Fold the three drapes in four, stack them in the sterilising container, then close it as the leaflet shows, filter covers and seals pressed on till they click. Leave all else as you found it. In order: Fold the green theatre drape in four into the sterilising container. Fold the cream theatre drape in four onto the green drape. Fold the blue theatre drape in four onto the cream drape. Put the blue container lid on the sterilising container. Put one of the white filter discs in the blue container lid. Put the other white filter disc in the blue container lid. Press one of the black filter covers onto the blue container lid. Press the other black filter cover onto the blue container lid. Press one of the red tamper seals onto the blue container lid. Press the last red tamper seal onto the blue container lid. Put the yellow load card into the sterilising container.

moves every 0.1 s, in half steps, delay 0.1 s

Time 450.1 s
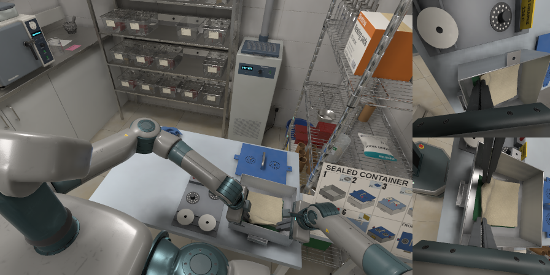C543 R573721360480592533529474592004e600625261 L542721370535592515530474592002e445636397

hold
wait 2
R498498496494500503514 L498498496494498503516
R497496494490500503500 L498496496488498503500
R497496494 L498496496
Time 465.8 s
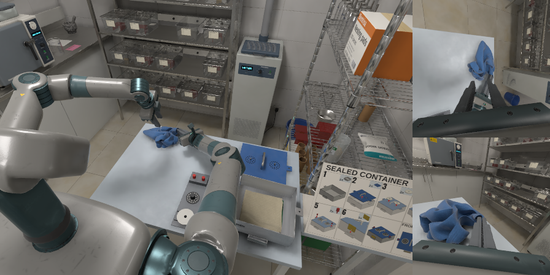C543 R460722504447537577582500557002e519653382 L442679471510590542511457590035e354605417

R498464478496502498500 L444474477487476493500
R498464478494502497500 L445474475487476493500
R498462478494502497500 L445472475487476493500
R496458476491504495500 L441474476487470493500
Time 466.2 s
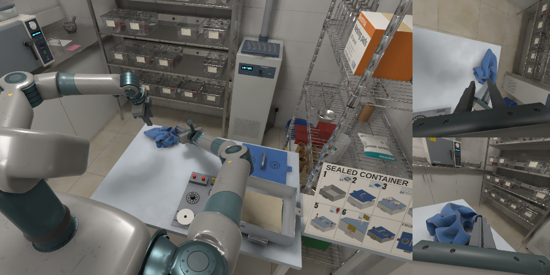C543 R460716502449540576583500556002e526650381 L432674467509593536496464593035e346604415

R491452473489504495500 L441476474485466491500e462488484
R491446473487506493500 L439476474485460491500
R489442471485506491500 L441476472485458489500
R491442471485506491500 L439476472485458489500
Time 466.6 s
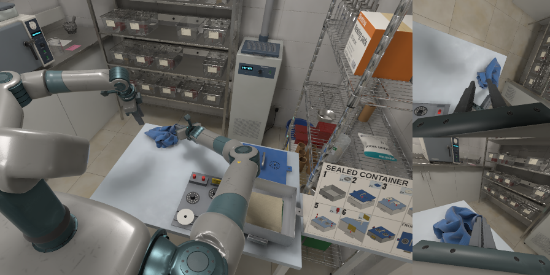C543 R459709499452546575584501554002e532648379 L423671464507595530478472593035e338602412

R489442471485506491500 L439476472485456489500
R489444471485506491500 L439478472483458490500
R491444473483508492500 L441476472483456490500
R491444473483508492500 L441476474483458490500
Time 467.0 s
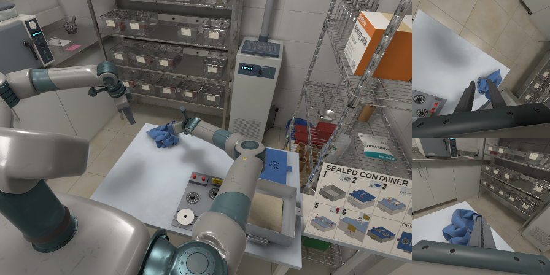C543 R458700495457554573586500550002e535642379 L413667460507597524455481587035e331601408

R492442475483508492500 L443476473485458489500
R491444473483506492500 L441476474485458489500
R491444473485506489500 L443476471485456487500e455496470
R491444473485506489500 L441474472485456489500
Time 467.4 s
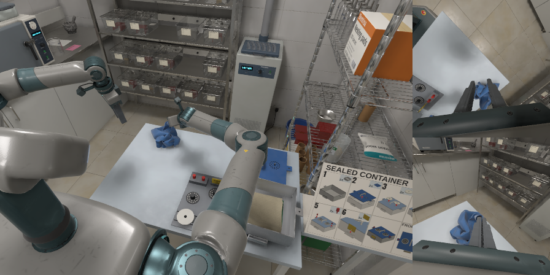C543 R456692492463562569588501547002e535632381 L403664456508598517435492575035e323602403

R491442473483508492500 L443476473485456489500
R491438469481510492500 L455478474483458488500
R488432463477514492500 L468484477479458486500
R488428459475516492500 L476488478477458486500
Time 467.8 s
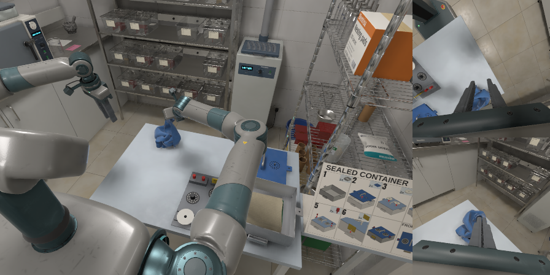C543 R455683488469570564590500543002e533623382 L394660452511599511418503558035e315601398

R488426455473518493500 L482488480477458486500
R488426455473518493500 L484488479477458486500
R485426453473518493500e449428509 L484488479477458486500
R488426455473518493500 L484488479477458486500
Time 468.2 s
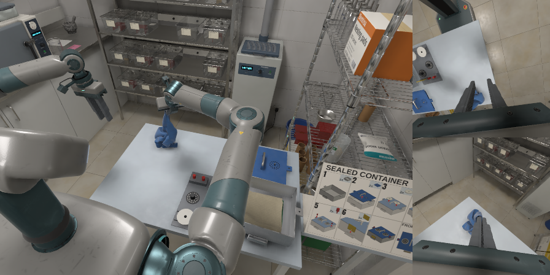C543 R453672482478579556594502534002e529611384 L390659449518598502408516536035e312602395

R488430455475516492500 L484488481479460486500
R491448467481512494500 L490490485485472489500
L497494490491484495500
hold
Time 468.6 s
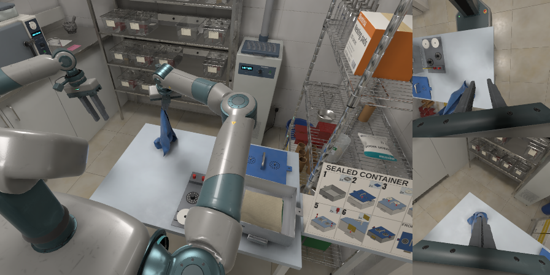C543 R450661475486587547597502526002e522601384 L388657446526597495404526513035e308604393

R504494496
hold
hold
L500496496
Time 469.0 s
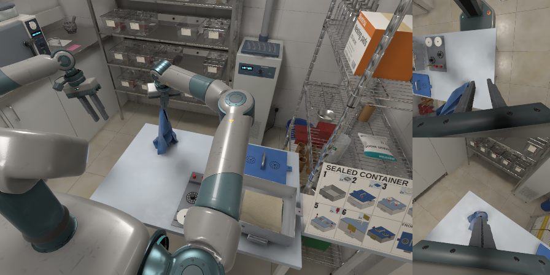C543 R450660475487588545597502525002e521599384 L388657446526596494404527510035e308604393

hold
R502498500 L500494496
hold
hold
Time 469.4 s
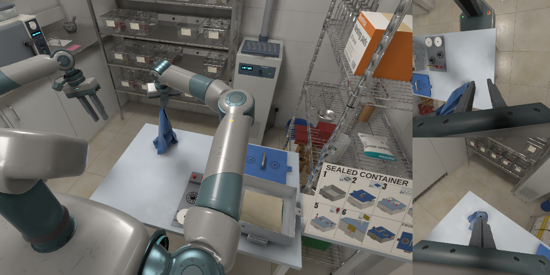C543 R450660475487588545597502525002e520599384 L387657446526596494404527510035e308604392

hold
R500498498 L502498496
hold
hold
R498476484492506499500 L497494492494486497500
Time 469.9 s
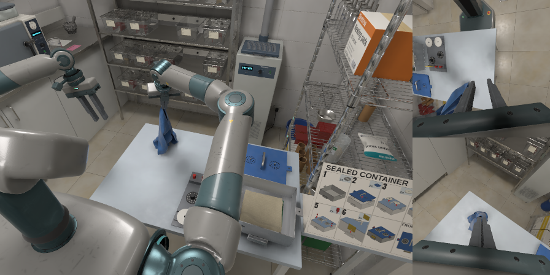C543 R450660475487588545597502525002e520600384 L387657446526596494404527510035e308604392

R493452471483512496500 L491490487487474491500
R488432457477516494500 L486488483481464488500e480502482
R485426451475518492500 L482486482479460486500
R485424451475518492500 L484486481478458484500
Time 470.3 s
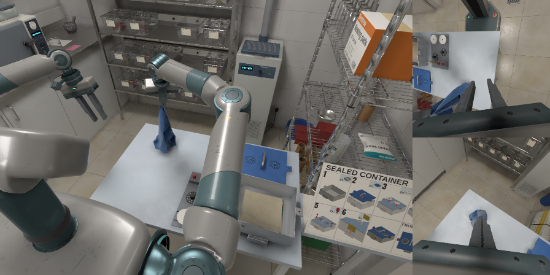C543 R449655472490591540598502520002e516596384 L386656445530595492405530498035e306605391

R487424453473518493500 L486488483476458484500
R489430453474520497500 L492492483474462484500
R489436453476522500500 L498496484472466483500
R491440451478524502500 L505500485472470483500
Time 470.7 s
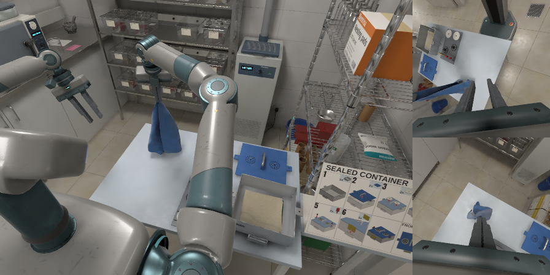C543 R447643465497596527600500510002e506588384 L384655443541591489411536473035e301606386

R493442452478524502500 L507502485472472481500
R493442450476526502500 L507502485472472481500
R493444452476526502500 L504502483470472481500
R491442453478526504500 L505502485470472481500
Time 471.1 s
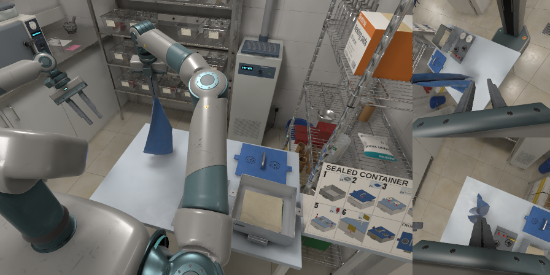C543 R445634458499599515600502496002e500583383 L384655441552584482421539453035e299609384

R491442453478524504500 L505500487470472481500
R493442450478524504500 L507502487472472481500
R493442450476524502500 L507500487472472481500
R493442450476524502500 L505500487472472481500
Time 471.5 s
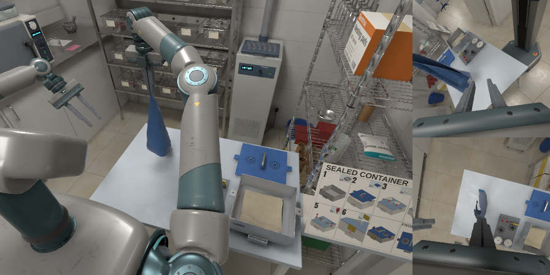C543 R444625451498600503598503482002e493579381 L385656439563574478434538435035e296612382

R489442451478524502500 L505500487472472481500
R491444453478524502500 L503500490472474483500
R494450454478524502500e416490482 L505500489472476483500
R493458452478524506500e436486484 L509502491472478481500
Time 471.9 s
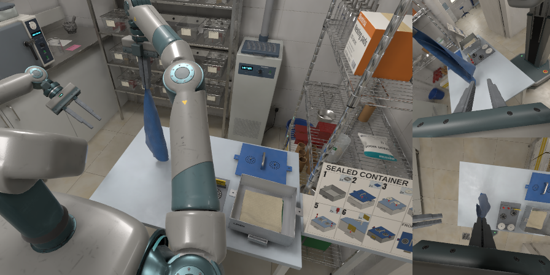C543 R442616445496600491595501469002e484577379 L385656437574564478449533421035e293616378

R495470450477526510500e477486490 L515504490471480475500
R495480448475528516500e520492498 L521506490469482471500
R499488448474530519500 L525506492469484469500
R499490448474530519500 L525506493469486469500
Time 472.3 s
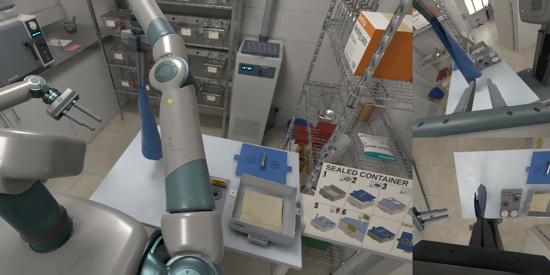C543 R440610438490597480590500456002e480573377 L387657436584550478462525411035e291619375

R497490450474528519500 L524506494471486471500
R495490452476526518500 L522504494473486472500e500544496
R496490458479522516500 L518504494478488476500e499558494
R497492464481520514500 L516502494480490480500e501572494
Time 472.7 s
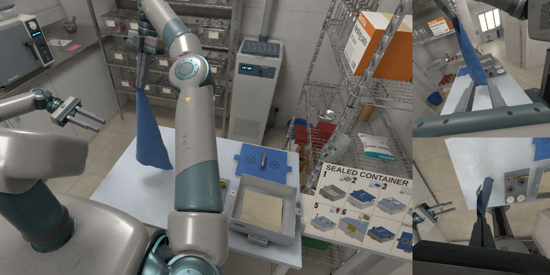C543 R440609431476592469582502442002e492573378 L391658436592532478472515405035e290624375

R499492468483518512500 L514502495482492482500e503574494
R499492470483518512500 L514502495482492482500e503578488
R499492470483518512500 L514502497482490480500e505578487
R499490468483518512500 L512502497482490480500e507580485
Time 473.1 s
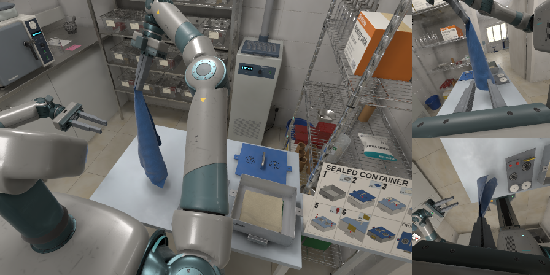C543 R439608427467587464576501435002e501573378 L393659435596521480478508403035e290634373

R499492474487514509500 L510502495484492483500e507564487
R500494482 Le505542491
hold
hold
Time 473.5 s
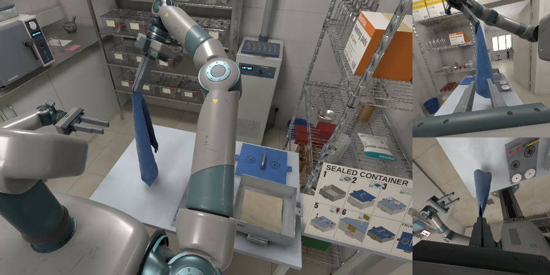C543 R439607423459582460569500428002e508574378 L394660435598509483483500401035e290644370

hold
hold
hold
hold
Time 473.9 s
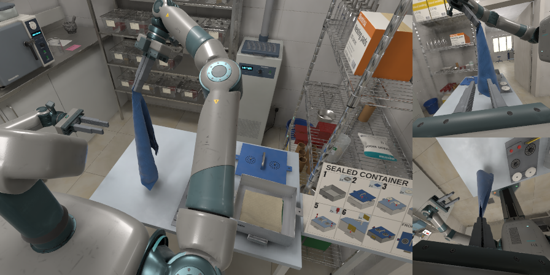C543 R438607423458581459569500428002e508574378 L394660435598508484484500401035e290645370

R503498494 L504498498
L504498500
hold
hold
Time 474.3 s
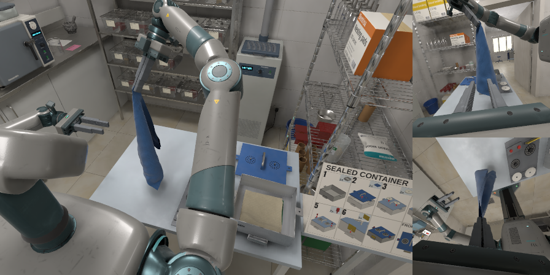C543 R439607422458581459569500428002e509574378 L394660435598508483483500401035e291645370

hold
hold
hold
hold
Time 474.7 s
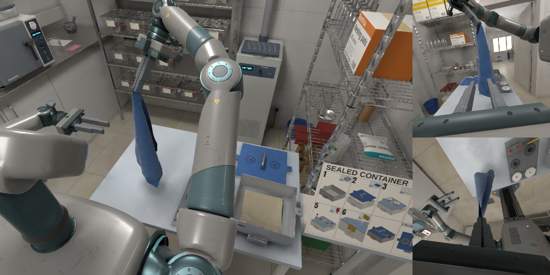C543 R439607422458581459569500428002e509574378 L395660436598508483483500401035e291645370

hold
hold
hold
hold
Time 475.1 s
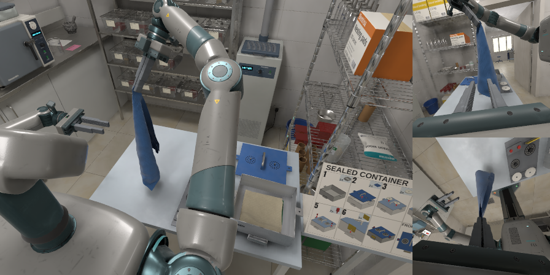C543 R439607422458581459569500428002e509574378 L395660436598508483483500401035e291645370

hold
hold
hold
hold
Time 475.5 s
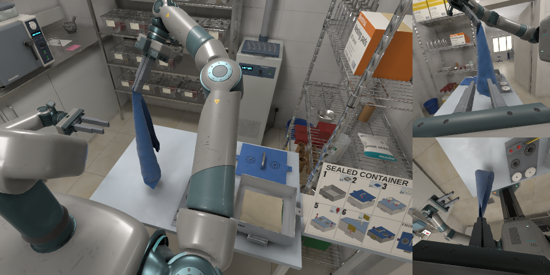C543 R439607422458581459569500428002e509574378 L395660436598508483483500401035e291645370

hold
hold
hold
hold
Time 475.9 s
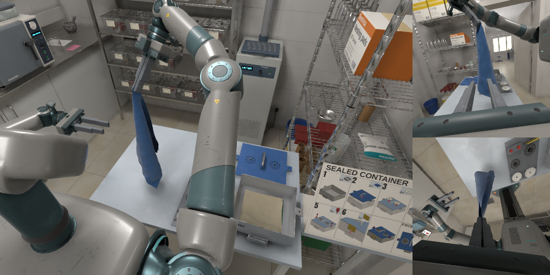C543 R439607422458581459569500428002e509574378 L395660436598508483483500401035e291645370

hold
hold
hold
hold
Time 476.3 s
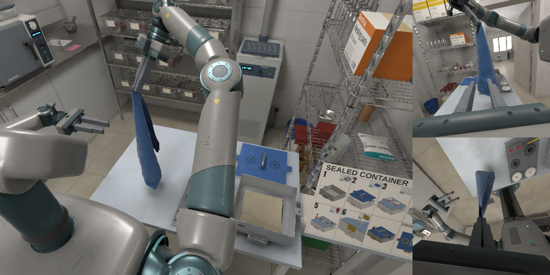C543 R439607422458581459569500428002e509574378 L395660436598508483483500401035e291645370

hold
hold
hold
hold
